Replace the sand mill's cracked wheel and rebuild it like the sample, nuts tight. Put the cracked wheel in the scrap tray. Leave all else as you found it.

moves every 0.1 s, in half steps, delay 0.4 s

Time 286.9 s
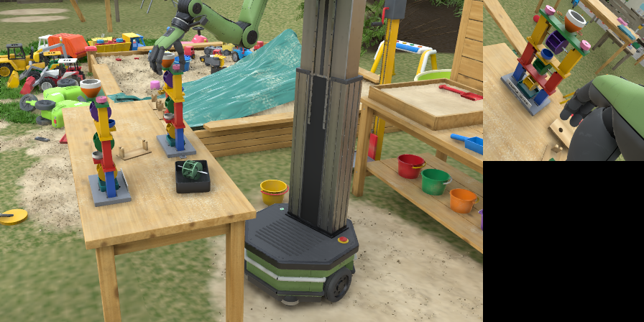C525 R438614678501600501422501438073t520499624i521588625m504588625r488589621e503596741

R489504533500510500500t488500500
R503502533500508500500t491496500
R515502528t495494500
R521500517t501495500
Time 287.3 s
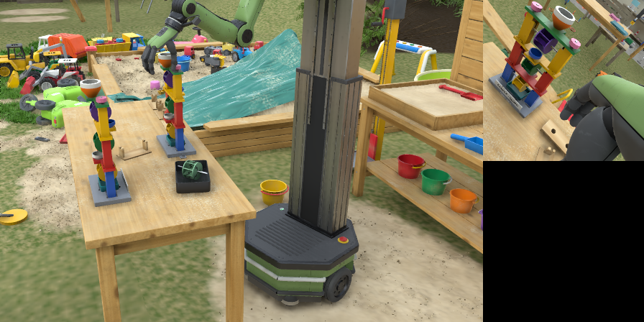C525 R432613680500600500418501443060t518513624i521588625m504588625r488589621e499595742

R525502507500496500500t504494500
R527500497500492500500t505495500
R527500487500490500500t507495500
R521498476500490500500t509496500
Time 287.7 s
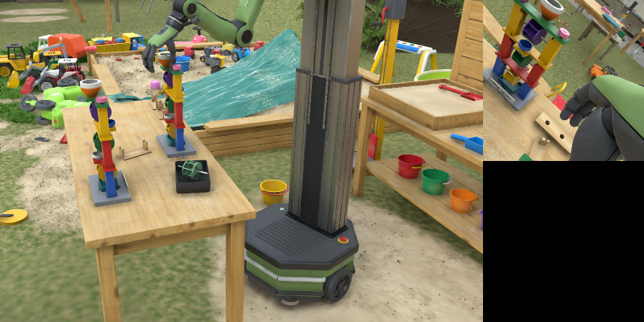C525 R434614686500600500416500446064t508509624i521588625m504588625r488589621e500596746

R513498468500490500500t510499501
R501498467500492500500t510503501
R488498469t508506501
R476500479t504508501
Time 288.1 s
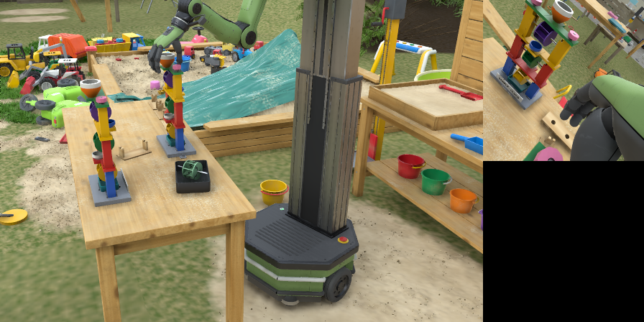C525 R439614684500600501419501441071t510501623i521588625m504588625r488589621e504598745

R469500490500504500500t500509501
R469500502500508502500t497509500
R471500514500510502500t494508500
R477500524500510500500t491505500
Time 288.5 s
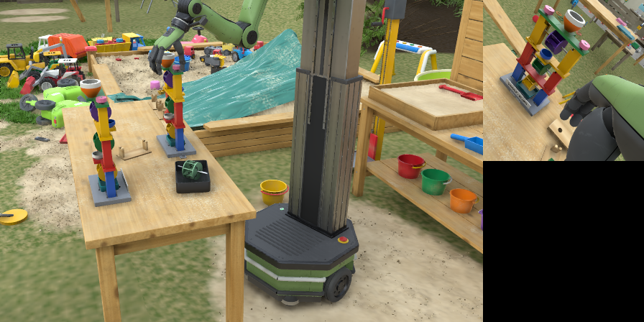C525 R438614678501600501422501438073t522500624i521588625m504588625r488589621e503596741

R486502530500510500500t489501500
R499502533500506500500t488496500
R512502529500504500500t490493500
R525502519500500500500t494491499
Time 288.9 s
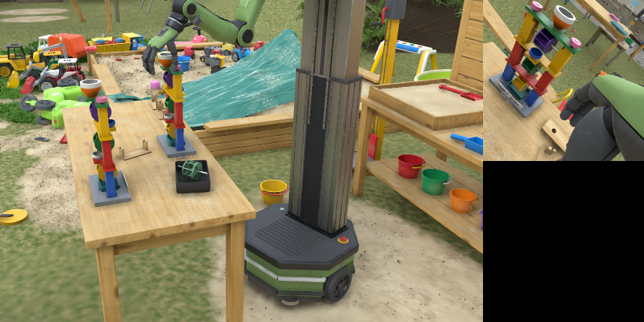C525 R432614680500600500418500443060t523512624i521588625m504588625r488589621e499595742

R529502510500496500500t498490499
R529502498500492500500t502490499
R527500487500490500500t505492500
R521500476500488500500t507494501
